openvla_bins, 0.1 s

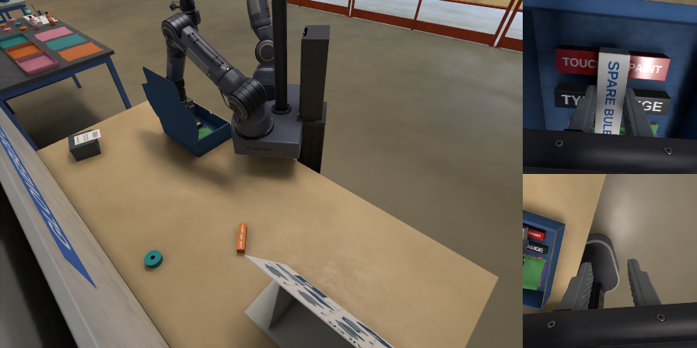R -329 -664 1455, 7 71 70, 36 -67 65, 38. L -374 -253 1472, 6 71 70, 71 -53 47, 27. Base. Camera 1675, -6 -71 -70

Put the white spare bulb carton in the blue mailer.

128 128 128 128 128 128 87 128 128 128 128 128 128 97 128 128 128
